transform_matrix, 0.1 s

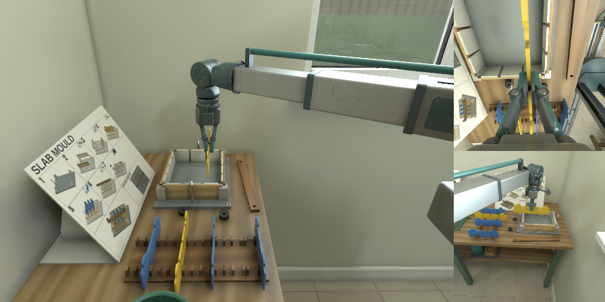R 482 686 168, 0 0 -100, 3 -100 0, 3. Base. Camera -334 623 567, 89 1 -45, 1 -100 1
matrix: 1.000 0.025 -0.002 0.482 0.025 -1.000 -0.003 0.686 -0.002 0.003 -1.000 0.168; gripper: 0.003
base: 0.000 0.000 0.000

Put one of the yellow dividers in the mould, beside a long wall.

matrix: 0.999 0.033 -0.002 0.536 0.033 -0.999 -0.004 0.704 -0.002 0.003 -1.000 0.155; gripper: 0.000
